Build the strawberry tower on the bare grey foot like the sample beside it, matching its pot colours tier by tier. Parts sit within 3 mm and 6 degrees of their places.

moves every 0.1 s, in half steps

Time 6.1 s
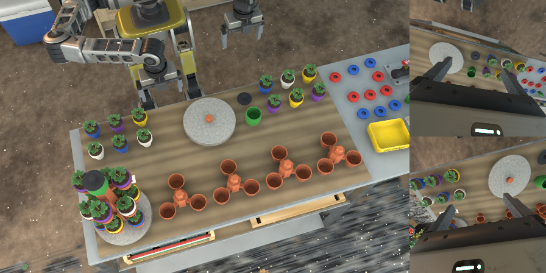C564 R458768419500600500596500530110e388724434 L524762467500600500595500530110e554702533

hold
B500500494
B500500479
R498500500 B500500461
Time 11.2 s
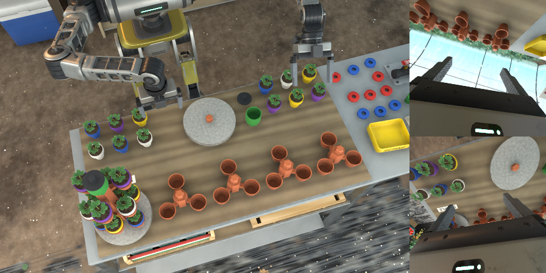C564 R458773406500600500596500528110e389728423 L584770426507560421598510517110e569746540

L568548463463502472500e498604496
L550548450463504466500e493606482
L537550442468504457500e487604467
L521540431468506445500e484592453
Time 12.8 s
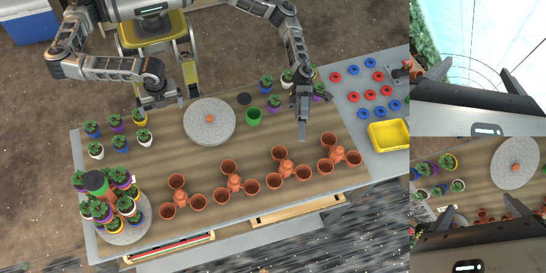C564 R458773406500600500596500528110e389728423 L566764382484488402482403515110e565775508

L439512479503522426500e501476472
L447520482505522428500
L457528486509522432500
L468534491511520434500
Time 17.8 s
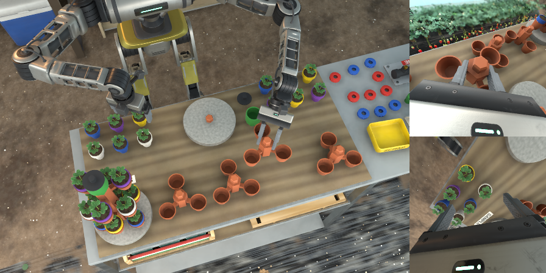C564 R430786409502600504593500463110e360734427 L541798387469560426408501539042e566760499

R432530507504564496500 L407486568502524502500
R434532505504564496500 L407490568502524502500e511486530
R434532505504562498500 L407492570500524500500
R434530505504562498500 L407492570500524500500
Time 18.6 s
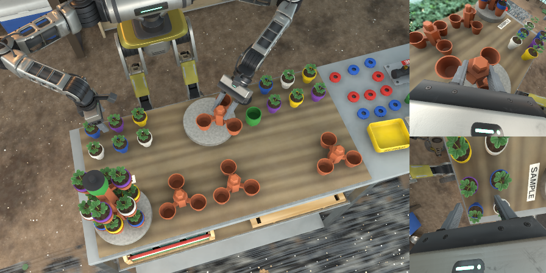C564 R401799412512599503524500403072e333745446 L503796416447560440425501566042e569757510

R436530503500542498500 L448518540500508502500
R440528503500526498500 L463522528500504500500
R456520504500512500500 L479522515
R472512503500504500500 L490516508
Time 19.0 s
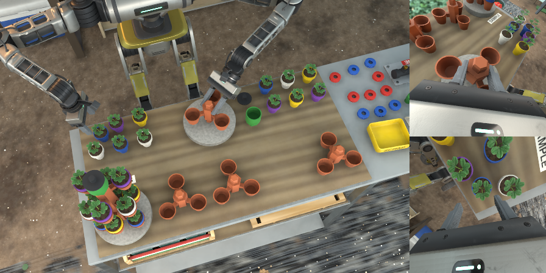C564 R389805412514599500502500400072e325748457 L494800422445560442428501569042e569759510

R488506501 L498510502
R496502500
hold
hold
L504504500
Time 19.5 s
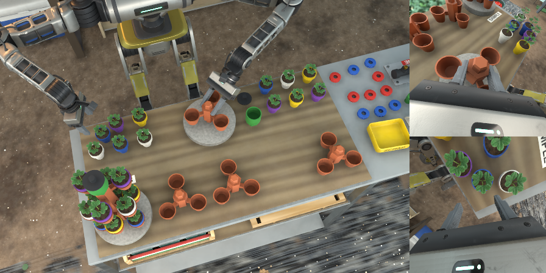C564 R388806413514599500502500400072e324749458 L494802422445560442428500569042e569760510

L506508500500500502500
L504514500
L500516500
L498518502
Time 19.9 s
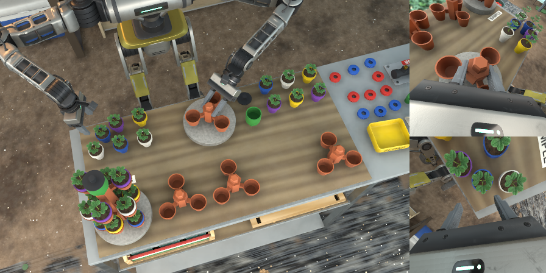C564 R388806412514599500502500400072e324749458 L494804422444559442428500569042e569761510

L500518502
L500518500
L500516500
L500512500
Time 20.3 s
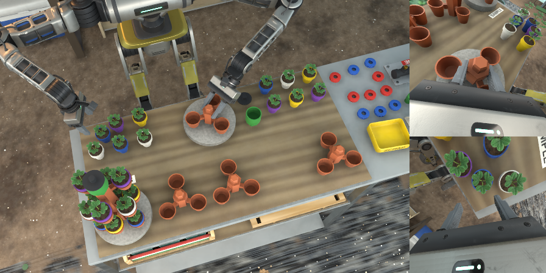C564 R388806412514599500502500400072e324749458 L494808423444559442428500569042e569762510

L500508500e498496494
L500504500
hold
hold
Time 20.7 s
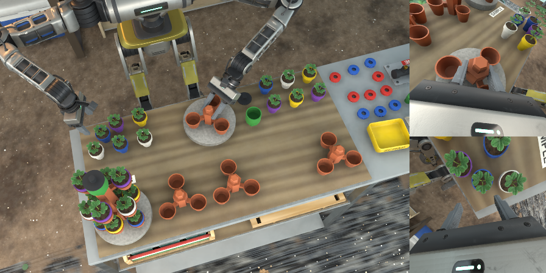C564 R388806413514599500502500400072e324749458 L494809422444560442428500569042e569761510

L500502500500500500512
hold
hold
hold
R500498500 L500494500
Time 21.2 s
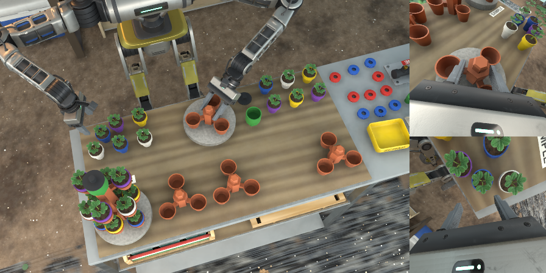C564 R388806412514599500502500400072e324749458 L494810422444560442428500569054e569762510

R500492500 L500486500
R504482496500502500500 L504468500
R512474493500506498500 L506448502
R527474487500512496500 L518442511504500496500
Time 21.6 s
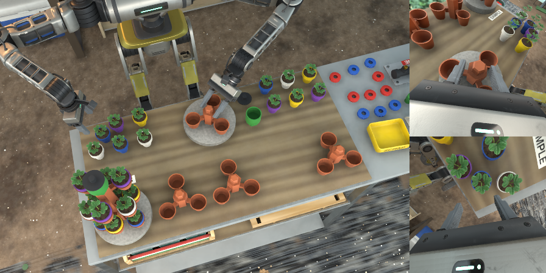C564 R389802412515599500500500400072e325748457 L495803423444560442428500569054e569759511

R541478480500522492500 L535452524508500490500
R553484472499530488500e521482471 L558470537517500485500
R561492467497536486500e523486467 L578488551525502477500
R564496465497538486500e523492467 L591502560531502471518
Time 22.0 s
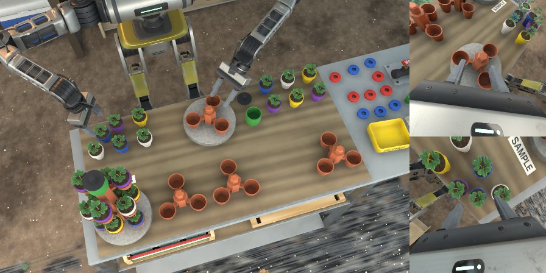C564 R399799406522597495479500402072e329745451 L506796430452572450428500569054e571754519

R562504465497536486500e525494467 L599512564533500467500
R557508466495532486500 L605520569536500465500
R549512472495528488500 L607526569538500464500
R537518478496520492500 L603528567536500465500
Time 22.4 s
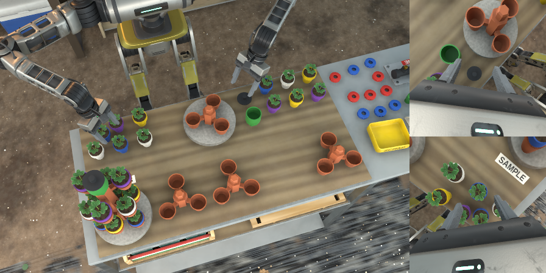C564 R412800399529595486457500410072e334745444 L528799445472591471428500569072e571751528

R527524483498512496500 L595528562533500467500
R516522491498506498500 L584524556527500475500
R506516496 L570522545517500483500
R502510500 L553516532508500490500
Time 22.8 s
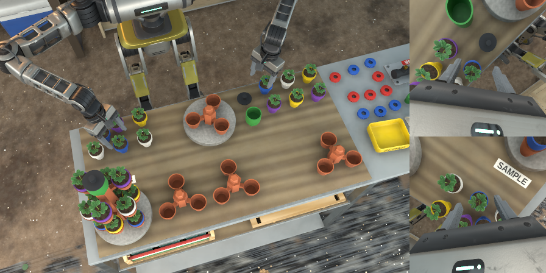C564 R416804397530594483451500413072e337746442 L546804456488599488428500570072e571751533

L533510519
L518506511
hold
hold
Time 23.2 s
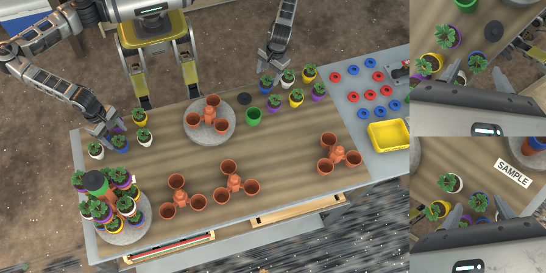C564 R416805397530594483451500413072e337746442 L551806459490599490428500570072e570751536

hold
hold
R500506500
R500516500
R498530500
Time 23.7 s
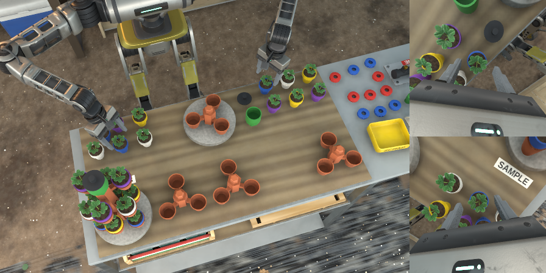C564 R416806397530594483451500413072e337746441 L551806459490599490428500570072e570751536

R498540502
R498544502
R500540500
R500528500
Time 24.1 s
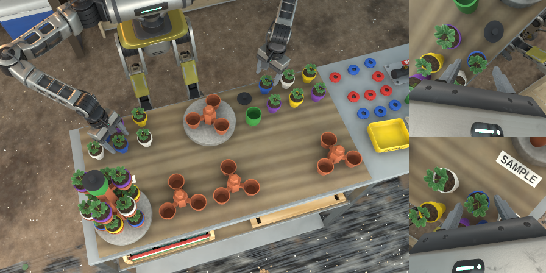C564 R415815397530594483451500413072e337749441 L550806459490599490428500570072e570751536

R500518500
R500508500
R500502500500500500477
R500500500
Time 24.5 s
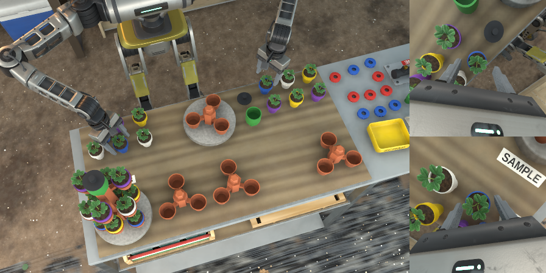C564 R415817397530594483451500413065e338750441 L550806459490599490428500570072e570751536

hold
hold
R500498500
R500488500500500500495
R500472500
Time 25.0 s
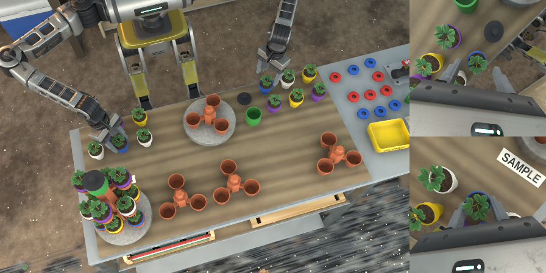C564 R415817397530594483451500413053e338750441 L550806459490599490428500570072e570751536

R504446500
R512420503500498500500e502470500
R532404505500496500500e519460487
R554400510500492500500
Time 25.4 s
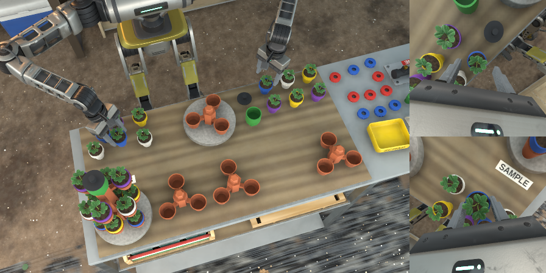C564 R419801397530594484453500412053e338744440 L550806459490599490428500570072e570751536

R579418513500492500500
R601438516500490500500
R617464521500490500500
R625484523500490500500e600472450
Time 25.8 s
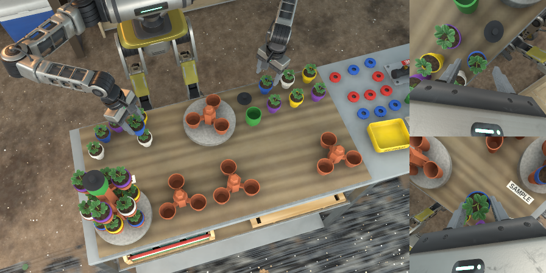C564 R439787401531594486459500409053e353737431 L550806459490599490428500570072e570751536

R631494524500490500500e614476455
R633496522500490500500e618484463
R633498524500488498500e621490473
R631500524500488498500
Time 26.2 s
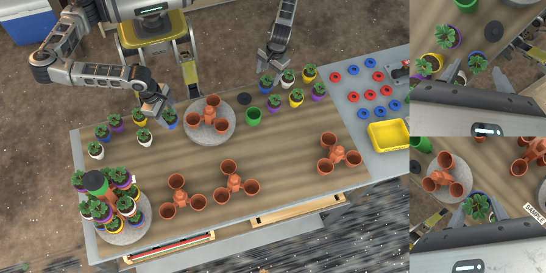C564 R463786405531594488465500406053e378733422 L550806459490599490428500570072e570751536

R633500522500490498500
R631502522498490498500
R625514521498490498500
R611528519500492498500
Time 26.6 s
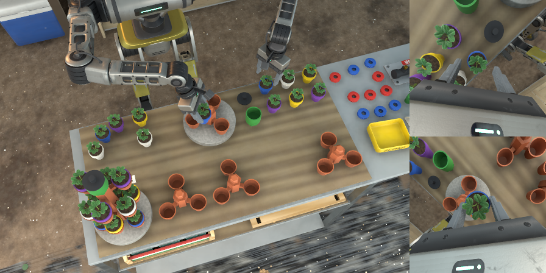C564 R495788411533594491473500404053e405734423 L551806459490599490428500570072e570751536

R582544512
R550552506498498500500
R522546501
R508530498
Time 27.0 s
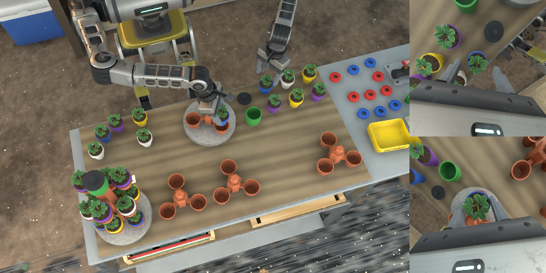C564 R507797413533594492476500403053e418740426 L550806459490599490428500570072e570751536

R500514498
hold
R500500500
hold
R500502500
R498508500 L502506500
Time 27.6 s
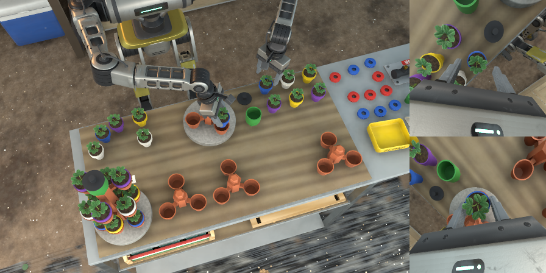C564 R508799413533594491476500403053e418741426 L550806459490599490428500570072e570751536

R498516500 L502516500
R500528500 L502530500
R500536500 L502540498
R500538500 L502542498
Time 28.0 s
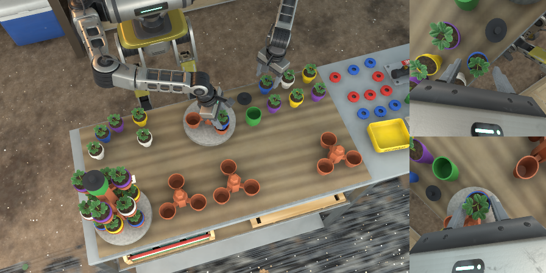C564 R507804413533594492476500403053e418744425 L551811459490599490428500570072e570752535

R500534500 L500538500
R500526500 L500528500
R500516500 L500516500
L500506500
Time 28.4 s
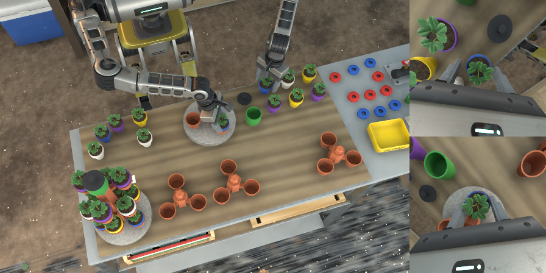C564 R507810413533594492476500403053e419747425 L551817459490599490428500570072e570753535

R498502500500500500513 L500502500500500500477
hold
L500500500
hold
R500498500 L500498500
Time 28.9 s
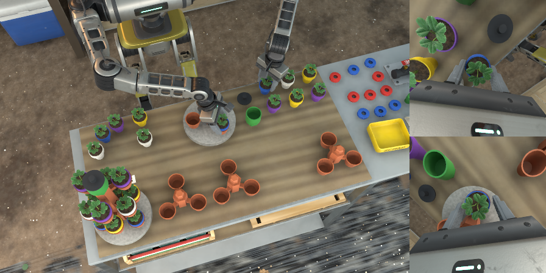C564 R507810413533594492476500403066e418747425 L551818459490599490428500570053e570753535

R502488500 L500492500500500500496
R500472500 L498484500
R496448500 L492472498
R488432499500502500500 L482464493
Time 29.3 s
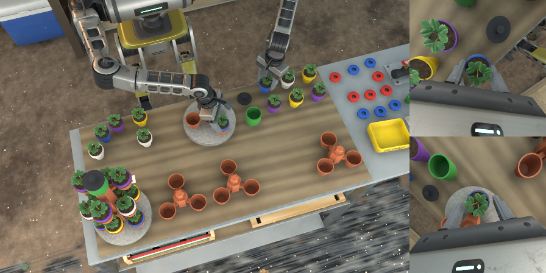C564 R507807413533594492476500403066e418744425 L551816459490599490428500570053e570752535

R468432499500506500500 L463460484
R444444496502514502500 L445462478
R418460492502528504500 L427464471e504492444
R400474492502540504500 L413466466e503488428
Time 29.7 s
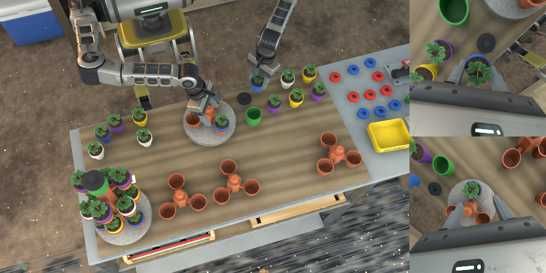C564 R496792412531594488465500406066e407736423 L539807454490599490428500570053e571752527

R392486491504546506500 L407470464e498492418
R390496491506550506500e420470501 L405476464e492494412
R390502493506552506500 L405480464e486490411
R390504493506552506506 L409484466
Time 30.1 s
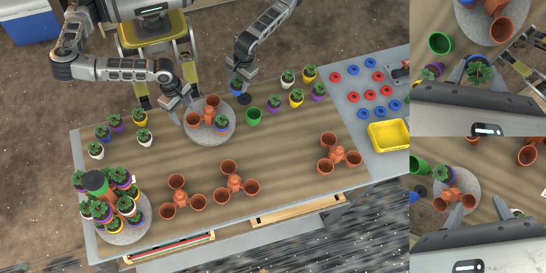C564 R473791411522596481434501425066e389729423 L519801447491599490428500570053e569750509

R390510493506552506500 L417490468
R390512493506552506500 L429496471
R390514495506552504500 L443498478
R392514495506552504500 L455498484
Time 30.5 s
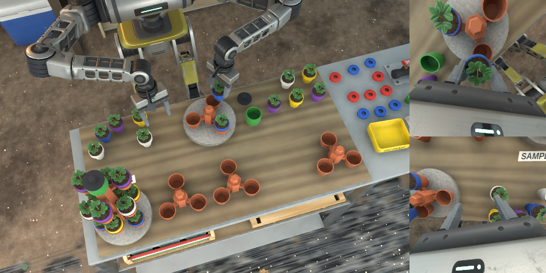C564 R449793409511597479410501455072e372728425 L504800441491599490428500570053e564749493

R392514495508552502500e423502525 L470498489
R392516495508552502500 L482500491
R392516495506550502500
R392520497506550502500
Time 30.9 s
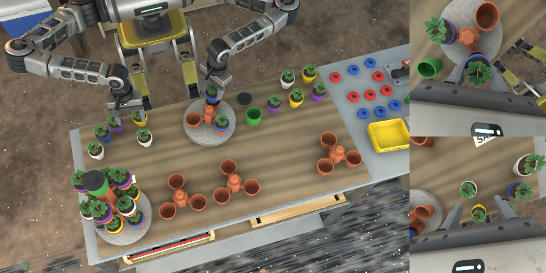C564 R429796409503598481401501488072e355730431 L499800439490599490428500570053e562749489

R392522497506546500500
R394526497506540500500
R408526496504528500500
R428528497504516500500e454518540
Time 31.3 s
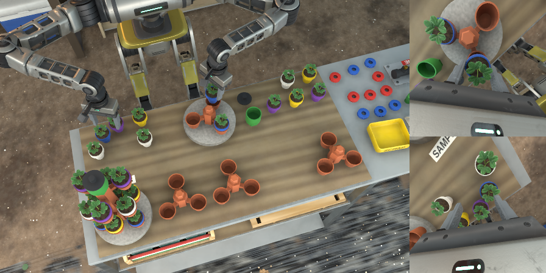C564 R404801408498599485402501522072e339737441 L499800439490599490428500570053e562749489

R454524498e475512525
R476518497
R492510500
R498504500
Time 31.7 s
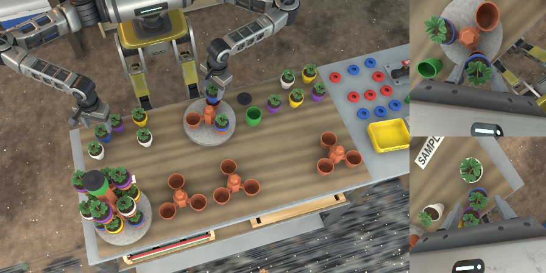C564 R397805408497599487403501524072e334739445 L499800439490599490428500570053e562749489

hold
hold
R502506500 L500508502
R502516500 L500516502
R502530502500500502500 L502528502
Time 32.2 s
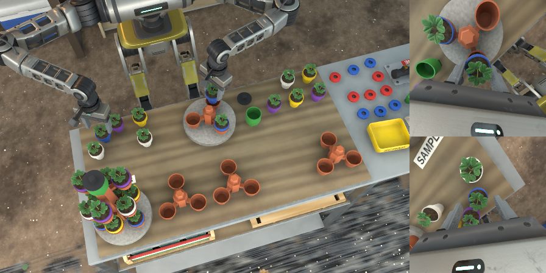C564 R398807408497599486403501524072e335739445 L499801439490599490428500570053e562749489

R502540502 L500534500
R502542500 L500536500
R500540500 L500534500
R500530500 L500526500
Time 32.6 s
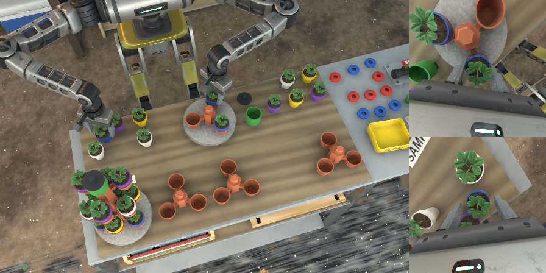C564 R398816408496599487403500524072e336742443 L499809439490599490428500570053e562753489

R500518500 L500516500
L500506500
R500502500498500500477 L500502500500500500513
hold
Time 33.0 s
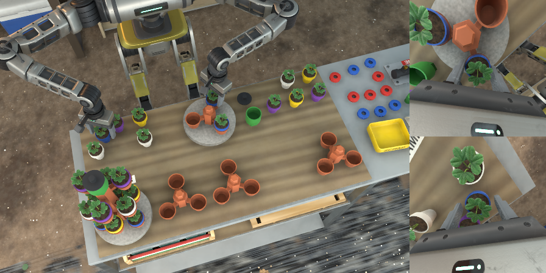C564 R398818408496599486403500524072e336743443 L500811439490599490428500570055e562754489

hold
hold
R500498500 L500498500
R500492500502500500495 L500488500
R500480500 L500472500
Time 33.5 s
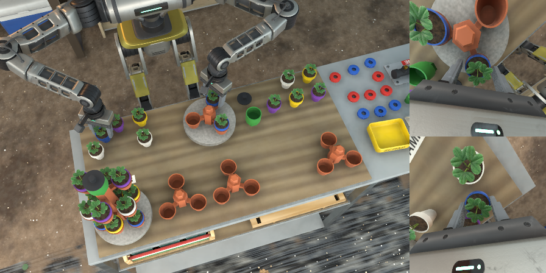C564 R398818408496599486403500524053e336743443 L500811439490599490428500570066e562754489

R500462500 L504448500
R502444500500498500500 L510428500500498500500
R506424496498492500500e498472508 L528424497498494502500e509464524
R510410496500484500500 L552434494496486504500
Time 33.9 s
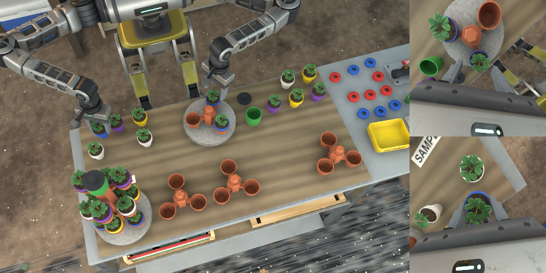C564 R398808408497599486403500523052e335739444 L501798439490599490427500569066e563748491

R520404493500472502500 L579454489492476508500
R530408489500466502500 L597474486487466511500
R543420484500464500500 L605492485483458511500
R553436480500464500500 L607502483480454509500
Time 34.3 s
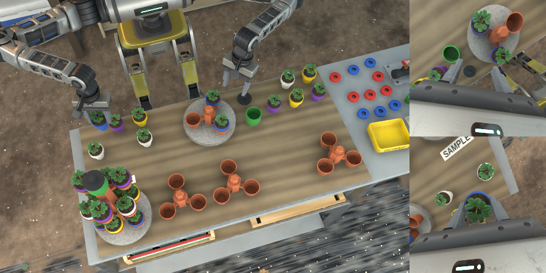C564 R405787405500599485400500499052e339732443 L521790436487597478413499549066e569748507

R565458477500466500500 L607510479478454509500
R575480473500468500500e562474461 L607514475478454507500
R585504472500464500500e568480459 L608516467478454505500
R593518474500460500500e576490457 L604516458476454503494
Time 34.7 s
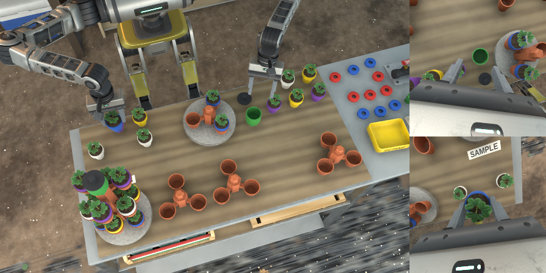C564 R420781400503599486404499473052e352727435 L544792431492591459401500517066e571750522

R597526484500460498500e576500459 L602516452476454501500
R598528498500460498500 L600516446476454499500
R598528512498460498500 L599514440476452497500
R599530522498458500500 L595514438478452495500
